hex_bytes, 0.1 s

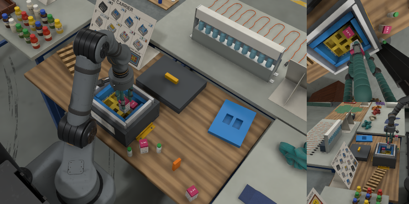R -113 1148 838, 0 100 0, 86 0 -52, 42. Base. Camera 1345, 1 81 59, 100 -2 0

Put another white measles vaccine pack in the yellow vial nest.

8017FF8BF7FF7F8801B09800800800
